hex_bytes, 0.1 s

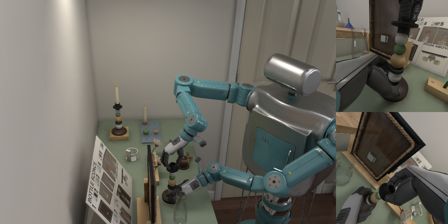R 36 883 1123, 0 100 0, -97 0 -24, 21, tips 12 29 124, 24 65 125, 7 65 125. L 37 1038 1122, -73 62 28, 45 13 88, 54, tips 16 -12 124, 21 -81 125, 4 -82 125. Base. Camera 1068, 1 48 88, 100 -2 0

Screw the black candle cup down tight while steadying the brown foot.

8008008007EC8008BCF3680181F7FE8037F27FF800800800800800800800800800975800800800800800800800800800800800800
